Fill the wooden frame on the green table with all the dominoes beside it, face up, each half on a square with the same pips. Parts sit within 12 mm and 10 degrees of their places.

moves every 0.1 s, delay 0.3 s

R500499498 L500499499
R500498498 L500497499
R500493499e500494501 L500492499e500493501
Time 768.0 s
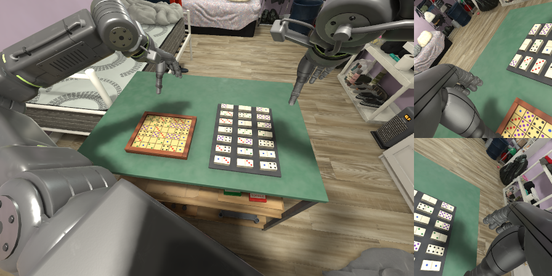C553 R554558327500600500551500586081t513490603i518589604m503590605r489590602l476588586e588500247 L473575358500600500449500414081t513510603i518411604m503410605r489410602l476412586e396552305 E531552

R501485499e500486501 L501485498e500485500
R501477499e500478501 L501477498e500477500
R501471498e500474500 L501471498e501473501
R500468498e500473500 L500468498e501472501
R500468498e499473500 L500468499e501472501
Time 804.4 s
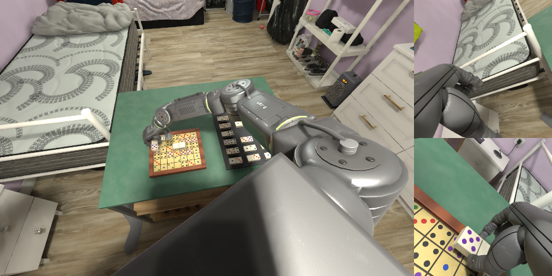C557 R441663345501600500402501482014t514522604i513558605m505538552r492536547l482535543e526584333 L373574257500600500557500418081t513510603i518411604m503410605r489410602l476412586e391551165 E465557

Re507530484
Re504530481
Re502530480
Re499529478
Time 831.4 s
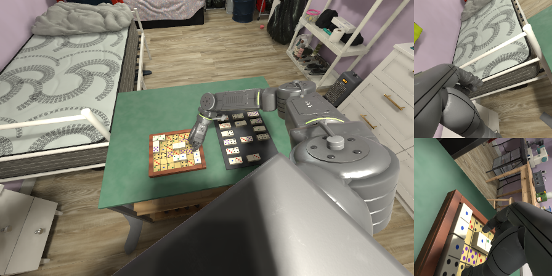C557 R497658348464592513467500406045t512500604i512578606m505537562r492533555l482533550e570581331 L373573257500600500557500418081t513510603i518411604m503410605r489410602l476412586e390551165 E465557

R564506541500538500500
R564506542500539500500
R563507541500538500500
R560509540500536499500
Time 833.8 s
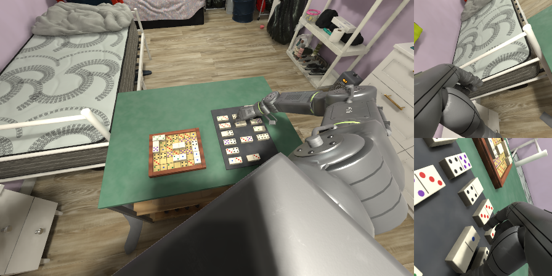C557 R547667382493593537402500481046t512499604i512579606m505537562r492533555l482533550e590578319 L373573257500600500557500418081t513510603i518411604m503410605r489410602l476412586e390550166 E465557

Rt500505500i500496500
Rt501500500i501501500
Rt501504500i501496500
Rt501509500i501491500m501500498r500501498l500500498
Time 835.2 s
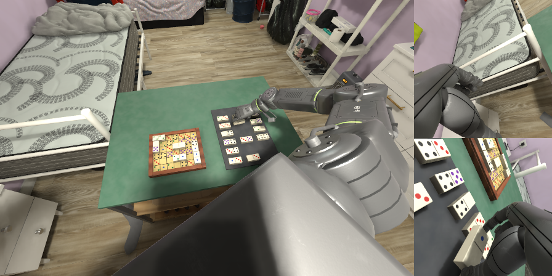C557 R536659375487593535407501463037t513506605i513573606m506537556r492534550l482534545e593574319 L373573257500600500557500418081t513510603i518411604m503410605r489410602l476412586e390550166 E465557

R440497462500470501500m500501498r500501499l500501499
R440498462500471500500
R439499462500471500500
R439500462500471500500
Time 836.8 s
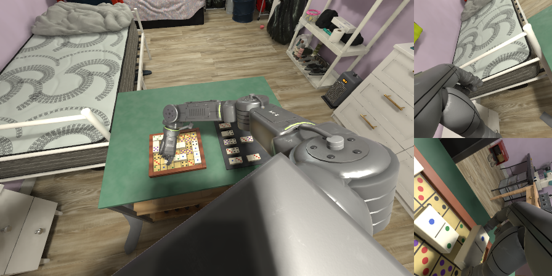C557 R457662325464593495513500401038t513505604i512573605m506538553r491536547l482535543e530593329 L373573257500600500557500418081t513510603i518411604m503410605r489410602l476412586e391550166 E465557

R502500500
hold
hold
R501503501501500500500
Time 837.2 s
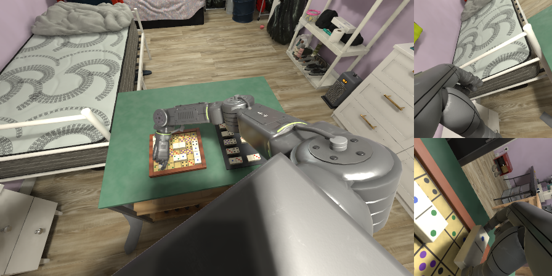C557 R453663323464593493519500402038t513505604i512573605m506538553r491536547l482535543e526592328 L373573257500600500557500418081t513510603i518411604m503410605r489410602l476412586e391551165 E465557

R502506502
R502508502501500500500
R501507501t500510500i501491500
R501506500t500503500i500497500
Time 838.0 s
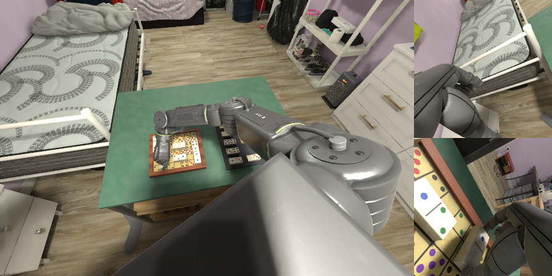C557 R453667324464593494519501402039t513504604i512574605m506538553r491536547l482535543e525594327 L373573257500600500557500418081t513510603i518411604m503410605r489410602l476412586e391551165 E465557

R501499500t500496500i500504500m500500501r500499501l500499501
Rm500499504r500500503l500500502
R501497500m500500505r500499503l500499503
R501484500m500500505r501497504l501498505
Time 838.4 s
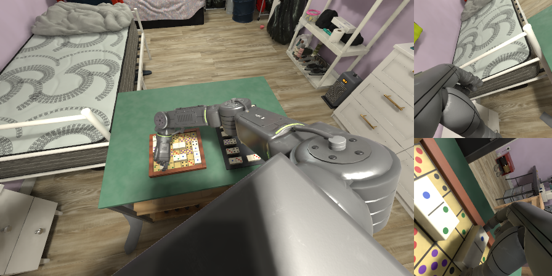C557 R453667324464593494519501402043t513502604i512576605m506538553r491536547l481535543e525594327 L373573257500600500557500418081t513510603i518411604m503410605r489410602l476412586e391551165 E465557

R503471501500501500500m500500505r500499505
R512470505500507500500r500500504l500500502
R525479511500514500500m500499503l500500501e539488514
R541488521500523500500r500500502l500500501
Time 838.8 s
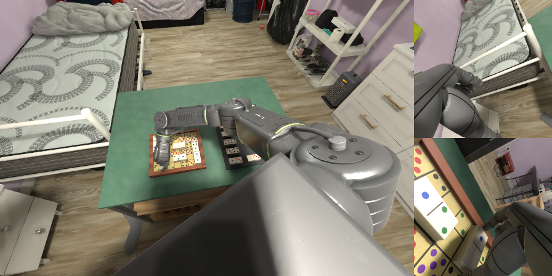C557 R453663324464593494518501402047t513499604i512579605m506537559r492533552l482533548e527592328 L373573257500600500557500418081t513510603i518411604m503410605r489410602l476412586e391551165 E465557

R554494528500531500500
R562497532499536501500
R565500532499538501500l501500501
R565501533499538501500e572483489
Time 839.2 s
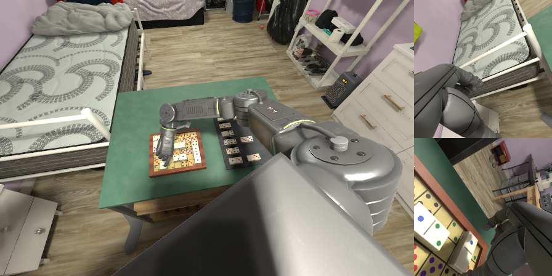C557 R462658329464593501500501400046t513499604i512579605m506537562r492534555l482533549e545588333 L373573257500600500557500418081t513510603i518411604m503410605r489410602l476412586e391551165 E465557

R565503533500538500500e565480486
R564505533500538500500e557479484
R564506533500538500500e551481481
R564506533500538501500e544480481
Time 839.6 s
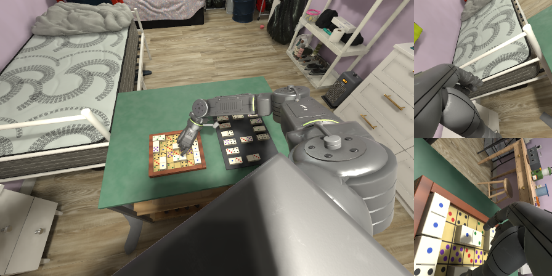C557 R487658342468593519451501413046t513499604i512579605m506536562r492534556l482533550e570583330 L373573257500600500557500418081t513510603i518411604m503410605r489410602l476412586e390551165 E465557

R563507533501538501500
R560509532501536500500
R555512530501533500500
R545514525500527500500
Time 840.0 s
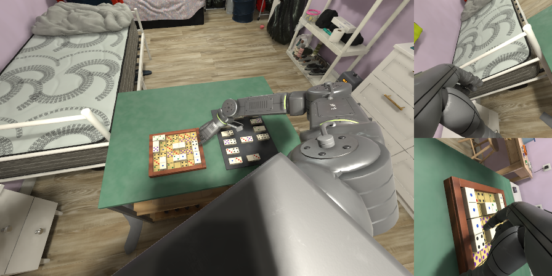C557 R506660353477593529420500439046t513499604i512579605m506536562r492534556l482533550e587576323 L373573257500600500557500418081t513510603i518411604m503410605r489410602l476412586e390550166 E465557

R535514518500521500500
R521509510
R510504504501506499500
hold
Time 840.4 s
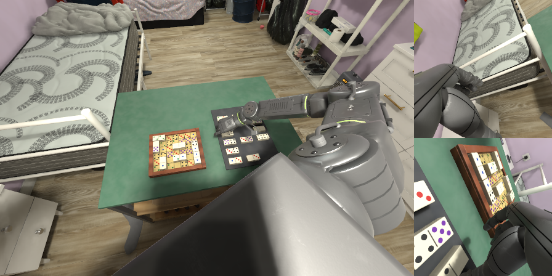C557 R526665364491593536403500476046t513499604i512579605m506536562r492534556l482533550e593575319 L373573257500600500557500418081t513510603i518411604m503410605r489410602l476412586e390551166 E465557

hold
hold
R499507498500499501500
R498513498t500503500i500497500
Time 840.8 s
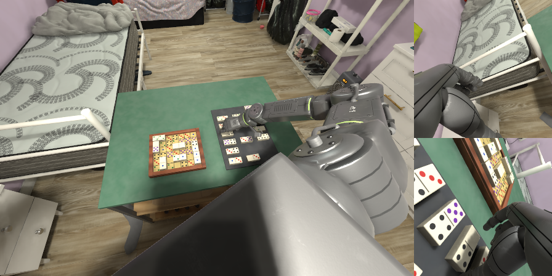C557 R528666365493593537402501481046t513499604i512579605m506536562r492534556l482533550e593574318 L373573257500600500557500418081t513510603i518411604m503410605r489410602l476412586e390551166 E465557

R499515497t500505500i500495500
R499510498t500505500i500495500
R500504499t500505500i500495500
Rt500505500i500495500
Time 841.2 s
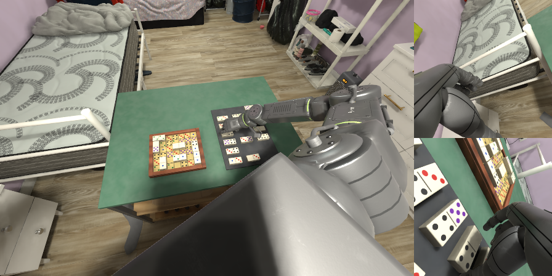C557 R528669365492593537402500480042t513502604i512576605m506536562r492534556l482533550e592578318 L373573257500600500557500418081t513510603i518411604m503410605r489410602l476412586e390551166 E465557

Rt500504500r500500499
Rt501508500i501491500m500500498r500500498l500500498
Rt501512500i501487500m500500497r500500497
R500497499
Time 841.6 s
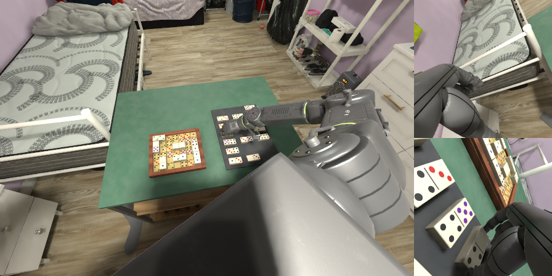C557 R528670365492593537402500480038t513505604i512573605m506537561r492534554l482533549e592579318 L373573257500600500557500418081t513510603i518411604m503410605r489410602l476412586e390551166 E465557

R501483499t501514500i501486500m500500497r500500498l501500498
R499468498i501487499r500500498
R491465493m500500497r500500498l501500498
R481473485
R472484478t500514499m500500497r500500498l500500498e495486510
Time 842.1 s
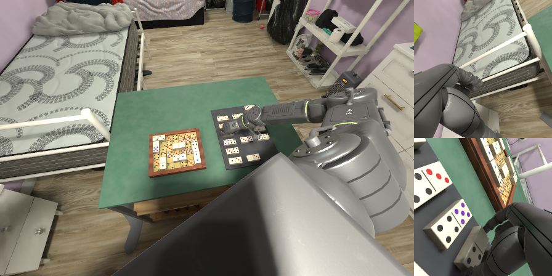C557 R528666365492593537402500480037t513505605i513572606m506537558r492534552l483533547e593575318 L373573257500600500557500418081t513510603i518411604m503410605r489410602l476412586e390550165 E465557

R467490474
R463492470
R458493466m500501498r500501498l500501498
R454494463
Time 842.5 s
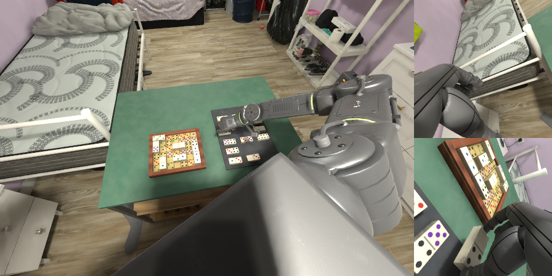C557 R518658358493593537402500480037t513505604i513572605m506537554r492534550l482533545e593568321 L373573257500600500557500418081t513510603i518411604m503410605r489410602l476412586e390550166 E465557

R450497461500501500500
R448498460
R446501458500502501500r500501499l500501500e476544497
R446502458
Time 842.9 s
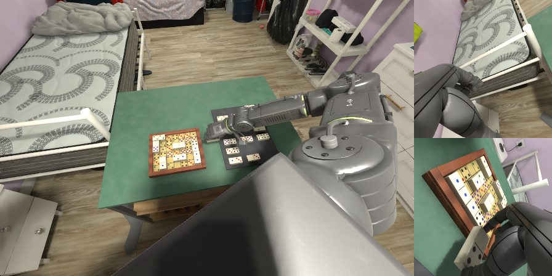C557 R504657347493593536402500480038t513505604i513572605m506538553r492535548l482534543e589573322 L373573257500600500557500418081t513510603i518411604m503410605r489410602l476412586e390550166 E465557

R448505459
R451507461
R459509467
R469511474
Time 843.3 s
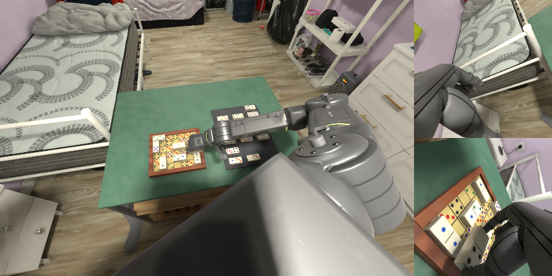C557 R486658332493593536402500482038t513505604i513572605m506538553r492535547l482535543e580589321 L373573257500600500557500418081t513510603i518411604m503410605r489410602l476412586e390550166 E465557

R481509484
hold
hold
hold
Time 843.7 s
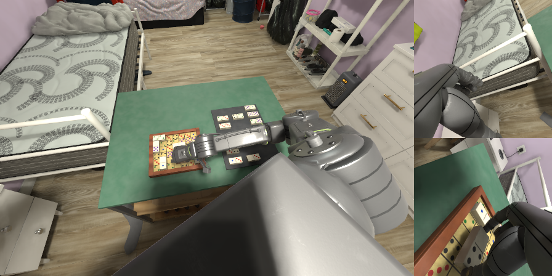C557 R473661323493593537402500482038t513505604i513572605m506538553r492535547l482535543e571600319 L373573257500600500557500418081t513510603i518411604m503410605r489410602l476412586e390550166 E465557

hold
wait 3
R502500500
hold
hold
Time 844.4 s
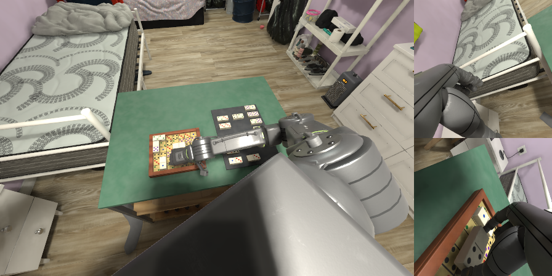C557 R473662322493593537402499482038t513505604i513572605m506538553r492535547l482535543e570600319 L373573257500600500557500418081t513510603i518411604m503410605r489410602l476412586e390550166 E465557

R501499500
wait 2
R500501500501500499500
R500504500
R500509499
R501514499t500510500i501490500
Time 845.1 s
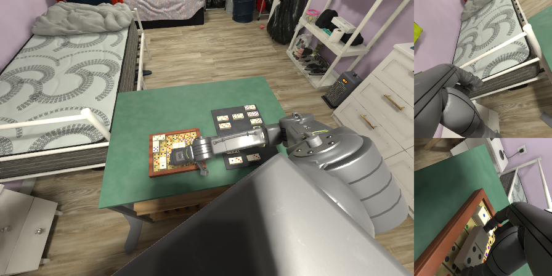C557 R473662323493593537402500482038t513505604i513572605m506538553r492535547l482535543e570600319 L373573257500600500557500418081t513510603i518411604m503410605r489410602l476412586e390550166 E465557

R501513499t500503500i500497500
R501509500t500499500i500501500
Rt500499500i500501500
Rt500498500i500502500
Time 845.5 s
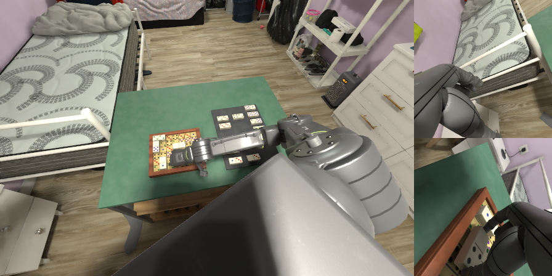C557 R473666323494593537402501482038t513504604i513573605m506538553r492535547l482535543e569602318 L373573257500600500557500418081t513510603i518411604m503410605r489410602l476412586e390550166 E465557

R501500499t500498500i500502500
Rt500496500i500505500m500500501r500500501l500499501
Rt500497500i500504500m500499505r500499503l500499503
R501497500t500499500m500500505
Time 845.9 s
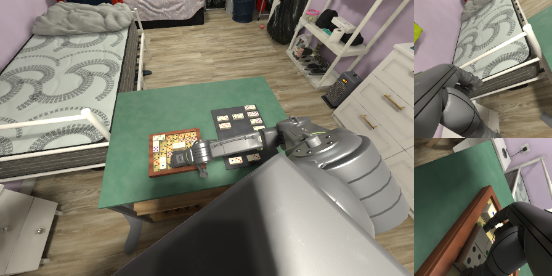C557 R473667323494593537402501482042t513502604i513575605m506538553r492535547l482535543e569602317 L373573257500600500557500418081t513510603i518411604m503410605r489410602l476412586e390550166 E465557

R501485500m500500505r500499505l501498503
R503473500m500500505l501498503
R512471501497500499500r500500504
R526479504493500499500
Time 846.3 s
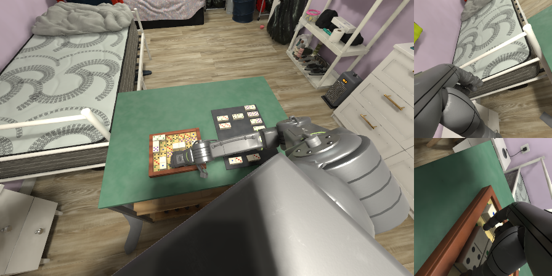C557 R473667323494593537402501482046t513499604i513579605m506537557r492534550l482534546e569602318 L373573257500600500557500418081t513510603i518411604m503410605r489410602l476412586e390550166 E465557

R545488506488500498500l500500501
R559494508484500497500m500500501
R568497509482500497500
R572499510481500496500l500501501
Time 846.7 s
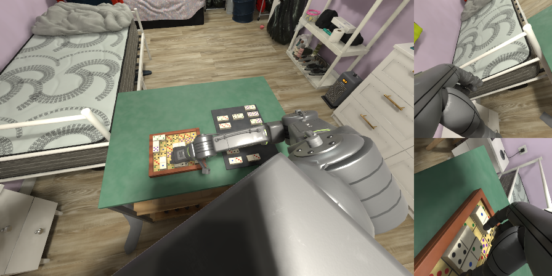C557 R480658323495595531402501482046t513500604i513579605m506537562r492534555l482532549e576594321 L373573257500600500557500418081t513510603i518411604m503410605r489410602l476412586e391550166 E465557

R572501510481500496500
R572503511481500496500
R572505511481500497500
R572506511481500497500
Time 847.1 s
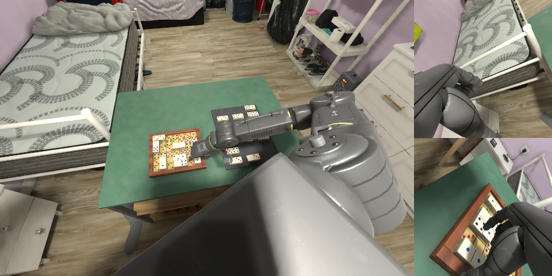C557 R501658325498599513402501481046t513500604i513579605m506537562r492534555l482533550e590576321 L373573257500600500557500418081t513510603i518411604m503410605r489410602l476412586e390550166 E465557

R571506510481500497500
R570506510481500497500
R566509509482500497500
R561512508483500497500
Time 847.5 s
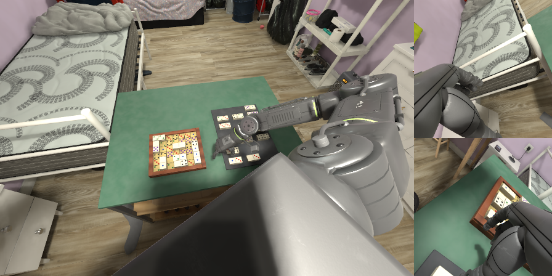C557 R529660329503599488402501480046t513500604i513579605m506537562r492534555l482533550e598566317 L373573257500600500557500418081t513510603i518411604m503410605r489410602l476412586e390550166 E465557

R550514506486500497500
R538513504490500498500
R522509502494500499500
R511505501
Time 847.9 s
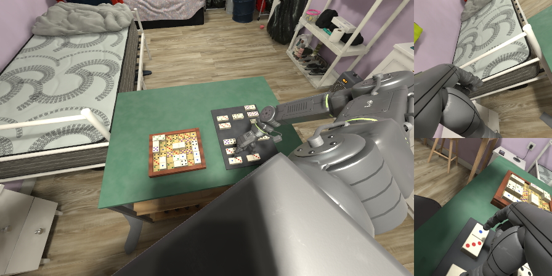C557 R550663331506595468402500480046t513500604i513579605m506537562r492534555l482533550e599566316 L373573258500600500557500418081t513510603i518411604m503410605r489410602l476412586e390550166 E465557

hold
hold
hold
R500499499
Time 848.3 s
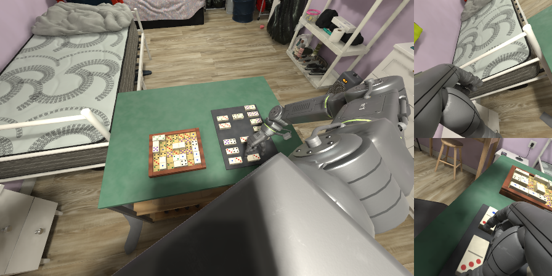C557 R556666332507593463402499481046t513500604i513579605m506537562r492534555l482533550e598569316 L373573257500600500557500418081t513510603i518411604m503410605r489410602l476412586e390550166 E465557

hold
R500503499500499499500
R500510500
R500514500t500505500i500495500
R500511500
R500506499t500505500i500495500
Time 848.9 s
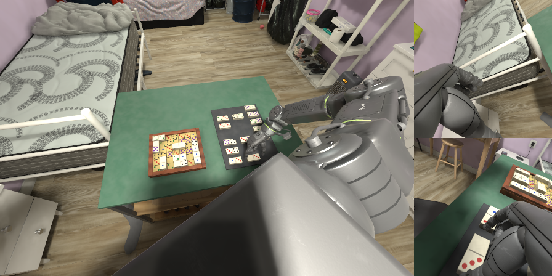C557 R556666332508593463402500480046t513500604i513579605m506537562r492534555l482533550e597570316 L373573258500600500557500418081t513510603i518411604m503410605r489410602l476412586e390550166 E465557

Rt500505500i500495500
Rt500502500i500497500
Rt500506500i500493500m500500499r500500499l500500499
Rt501511500i501488500m500500497r500500497l500500498
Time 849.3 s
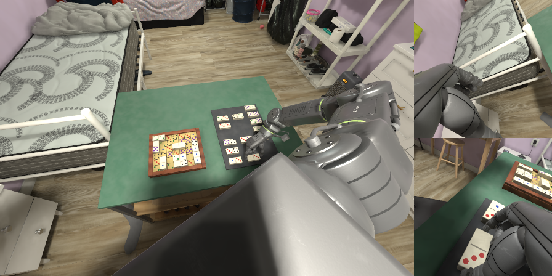C557 R556670332508593463402500480039t513505604i513574605m506537562r492534555l482533550e596572316 L373573257500600500557500418081t513510603i518411604m503410605r489410602l476412586e390550166 E465557

R500500500t500512500i501487500
R500491500t500514500i501486500m500500497l501500498
R500475500m500500497r499500498l501501498
R495466499501503498500r499500498
R485468498501508496500t501513499m500500497r500500498l500500498
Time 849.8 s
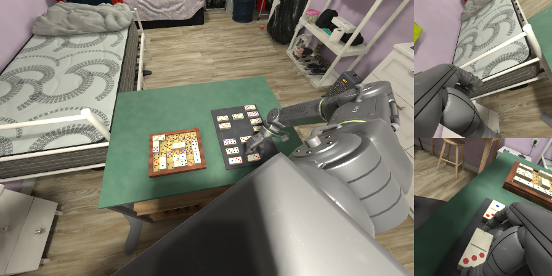C557 R556669332508593463402500480037t512505605i513573605m506537559r492534552l482533547e596572316 L373573257500600500557500418081t513510603i518411604m503410605r489410602l476412586e390550166 E465557

R470476498501516492500
R455483498500523489500m500500498r500500498l500500498
R444487498499529487500m500500498r500500498
R440489498498533488500
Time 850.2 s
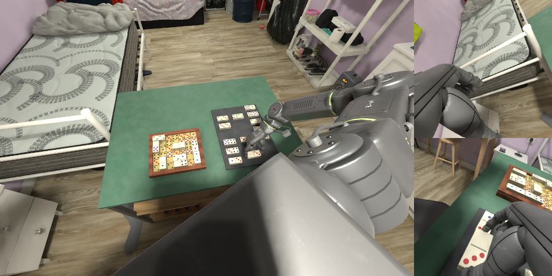C557 R551659332510593463401505488037t512505604i513573606m506537556r492534550l482533545e600564315 L373573258500600500557500418081t513510603i518411604m503410605r489410602l476412586e390550166 E465557

R439491497498536491500
R439494497498538494500m500501499r500501499l500501499e488511510
R441498497499539498500e485513512
R442500496501539501500e484519510
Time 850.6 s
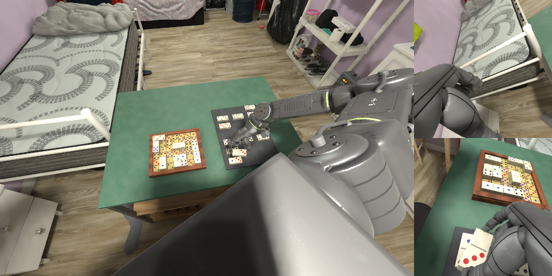C557 R529655331508590458407522529037t513505604i513573606m506537554r492534548l482534544e599564316 L373573258500600500557500418081t513510603i518411604m503410605r489410602l476412586e390550166 E465557

R443503495503539504500e485532503
R442506494507541506500r499501499e485547495
R443509495510543507500
R446510496512543507500
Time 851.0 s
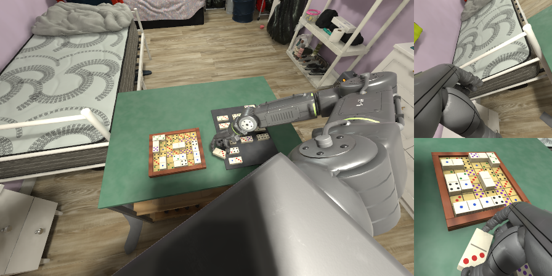C557 R508656330489591459428521567038t513505604i513573606m506538553r492535547l482535543e594571320 L373573257500600500557500418081t513510603i518411604m503410605r489410602l476412586e390550166 E465557

R452511497513540507500
R462513498511533505500
R475513498509524503500
R488509498
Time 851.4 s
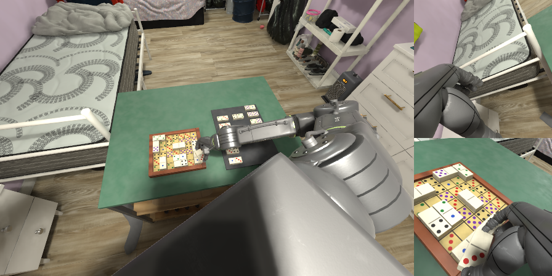C557 R490659329469593479462508592038t513505604i513573606m506538553r491536547l482535543e585592315 L373573257500600500557500418081t513510603i518411604m503410605r489410602l476412586e390550166 E465557

hold
hold
hold
hold
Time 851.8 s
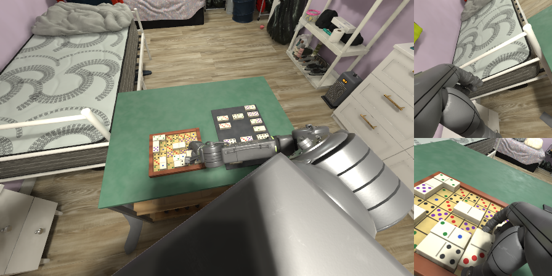C557 R484662329463593493481500598038t513505604i513573606m506538553r491536547l482535543e578604310 L373573257500600500557500418081t513510603i518411604m503410605r489410602l476412586e390550166 E465557

R501500500
hold
R501501500500501500500
R501503500
R501509500
R500514500t501511500i500489500
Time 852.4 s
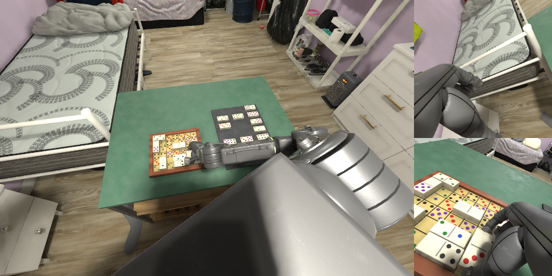C557 R484662329463593493482500598038t513505604i513573606m506538553r491536547l482535543e578604310 L373573257500600500557500418081t513510603i518411604m503410605r489410602l476412586e390550166 E465557

R501514500t500504500i500496500
R501510499t500499500i500501500
Rt500499500
Rt500498500i500502500
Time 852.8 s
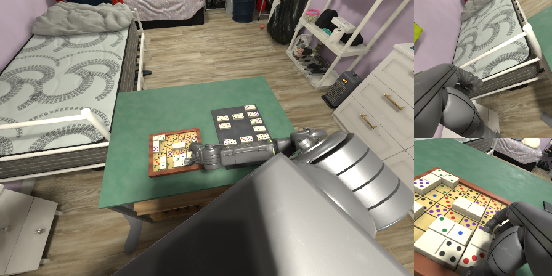C557 R483667329463593493482500598039t513505604i512574605m506538553r491536547l482535543e577606308 L373573257500600500557500418081t513510603i518411604m503410605r489410602l476412586e390550166 E465557

Rt500498500i500502500
Rt500496500i500504500
Ri500503500m500499503r500499502l500499502
R500498500m500499506r500498505l500499503
R501486500m500499506r500500504
R502472500m500500505r500500502l501498503
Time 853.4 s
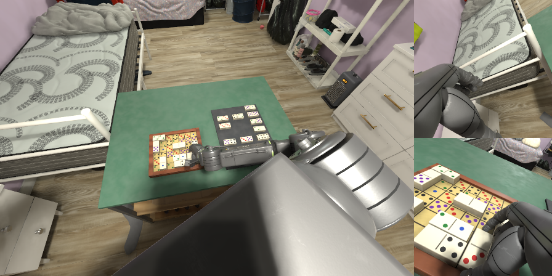C557 R484667329463593493482500598045t513501604i512578605m506538553r491536547l482535543e577606308 L373573257500600500557500418081t513510603i518411604m503410605r489410602l476412586e390550166 E465557

R513469500500501499500m500500503r500500502l501499503e513482510
R526476499500501498500t500503500i500499500m500500503r500499504l501500504
R547488498500501495500t500508500i500493500
R563496497501501494500t500512500i500489500l500500501
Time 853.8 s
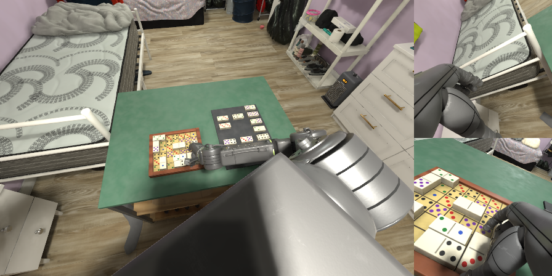C557 R485660329464593493483500598046t513499604i512579605m506537561r491534552l482532548e579603310 L373573257500600500557500418081t513510603i518411604m503410605r489410602l476412586e390550166 E465557

R574502497501501492500t500512500i500489500
R577506497501501492500t500501500i500497500
R574511497501501492500t500504500i501496500m500500499
R569514498501501492500t500499500i500498500m499500500
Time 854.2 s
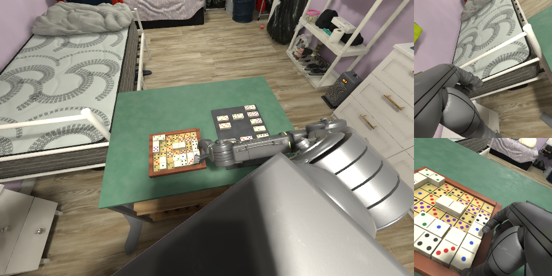C557 R504658329470595495484500599030t513510604i512568606m506537563r491534555l482533550e592590310 L373573257500600500557500418081t513510603i518411604m503410605r489410602l476412586e390550166 E465557

R557517498501501493500t500503500i500496500
R544517498501500495500t500501500i500499500
R527513498t500505499i500494499m500500499
R514507499500500498500t500501500i500498500m501500500
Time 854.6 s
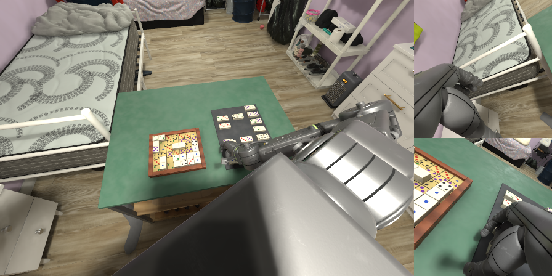C557 R528662328478598496485500599027t513512605i513565606m505537562r491534555l482533550e602575309 L373573258500600500557500418081t513510603i518411604m503410605r489410602l476412586e390550166 E465557

Rt500502500i500498500
Ri500501500m500500501
hold
hold
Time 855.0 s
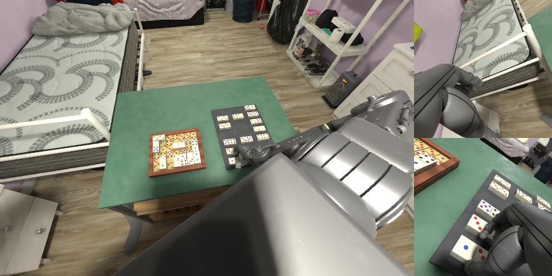C557 R535666328481598497485500599022t513514604i513562605m505536562r491534555l482533550e603573309 L373573258500600500557500418081t513510603i518411604m503410605r489410602l476412586e390550166 E465557

hold
R500499499
hold
R499500499
R500500499
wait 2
